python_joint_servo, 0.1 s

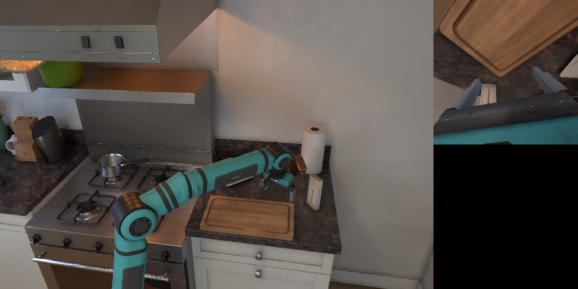R joints 4 7 84 11 75 -24, 783 -7 126, 26 16 -95, -33 94 7, 110. Camera -38 -843 992, 47 74 -48, 83 -55 -4
arm.servo_j([0.064, 0.117, 1.469, 0.183, 1.305, -0.421])
arm.gripper.move(0.110)

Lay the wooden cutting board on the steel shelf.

arm.servo_j([0.001, 0.056, 1.614, 0.338, 1.087, -0.632])
